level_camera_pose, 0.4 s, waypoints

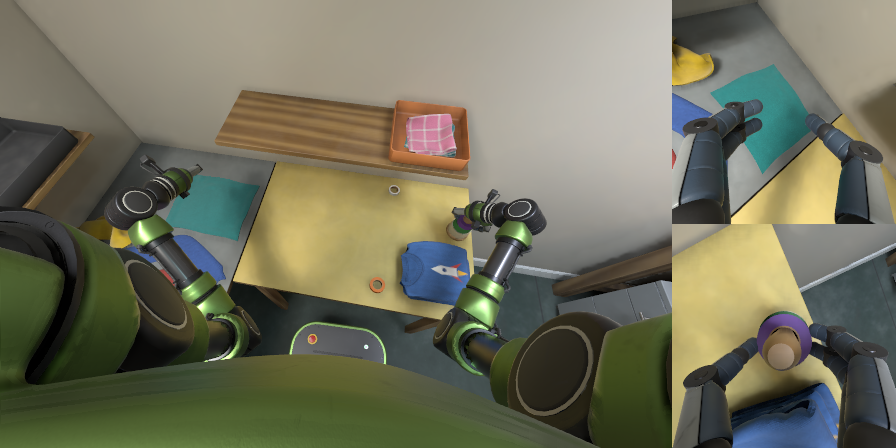R 454 775 412, 17 94 30, 87 0 -49, 52, tips 0 -35 145, 12 34 147, -12 33 147. L -440 600 453, -32 71 63, 77 -20 61, 47, tips 0 33 145, 12 -31 146, -12 -32 147. Base. Camera 869, 0 89 46, 100 0 0
R613694353517594530587500451052t500500500i500500500m500500500 L390650363468571563577480561047t500500500i500500500m500500500 B500500500

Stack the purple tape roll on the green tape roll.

R613694353517594530587500451067t500490500i500510500m500511500
